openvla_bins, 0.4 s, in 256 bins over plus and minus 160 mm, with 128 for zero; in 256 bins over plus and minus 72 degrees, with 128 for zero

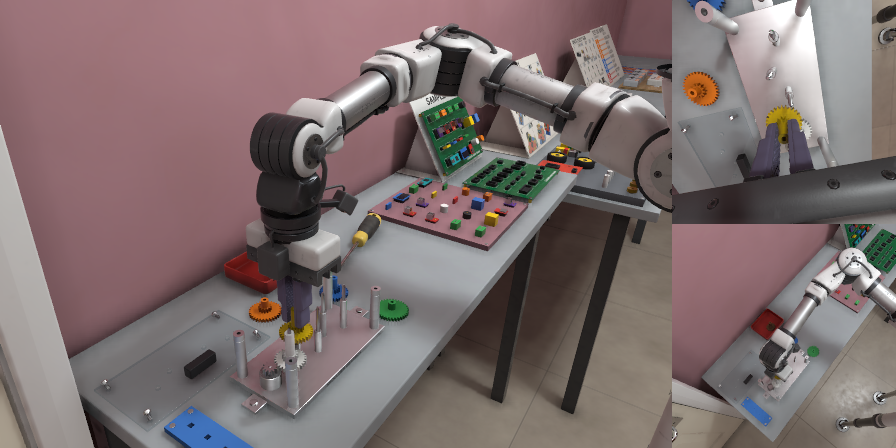R -52 115 656, 0 89 45, 81 26 -52, 11. Base. Camera 1275, 1 -90 -44

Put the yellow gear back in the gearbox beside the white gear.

128 137 132 128 128 128 20 128 128 128
